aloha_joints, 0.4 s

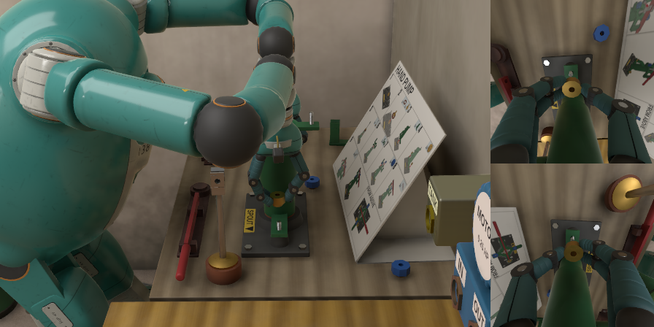R joints 95 57 -73 121 85 -86 -101, 405 -107 119, 1 1 -100, -99 -11 -1, 20, tips 0 -19 145, 12 18 146, -12 18 146. L joints 96 48 -71 117 -96 90 83, 405 67 120, 1 1 -100, 100 -10 1, 20, tips 0 20 145, 12 -17 146, -12 -17 146. Torso joints 426. Base. Camera 437 -1281 757, -7 90 -44, 100 6 -4
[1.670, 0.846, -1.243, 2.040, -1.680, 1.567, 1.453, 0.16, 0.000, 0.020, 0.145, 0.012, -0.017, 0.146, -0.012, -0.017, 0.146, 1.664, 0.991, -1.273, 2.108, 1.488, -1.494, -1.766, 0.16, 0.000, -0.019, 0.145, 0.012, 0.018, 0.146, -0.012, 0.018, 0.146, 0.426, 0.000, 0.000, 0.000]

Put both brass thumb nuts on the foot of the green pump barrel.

[1.624, 0.834, -1.275, 2.037, -1.742, 1.536, 1.454, 0.03, 0.000, -0.001, 0.136, 0.012, -0.001, 0.141, -0.012, 0.001, 0.139, 1.622, 0.959, -1.304, 2.087, 1.424, -1.465, -1.763, 0.03, 0.000, 0.001, 0.136, 0.012, 0.002, 0.140, -0.012, 0.002, 0.140, 0.426, 0.000, 0.000, 0.000]
